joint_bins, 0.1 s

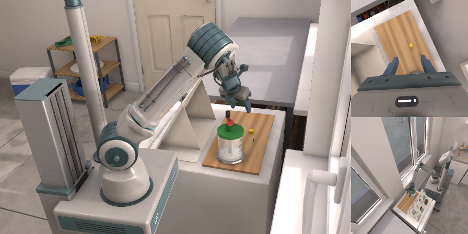R joints -16 43 56 110 106 -31 53, 363 495 171, 21 42 -89, 90 -44 0, 61. Torso joints 550. Base. Camera 477 -793 885, -25 83 -50, 97 24 -8

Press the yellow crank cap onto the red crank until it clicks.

127 143 131 115 131 125 102 163 128 128 128 128
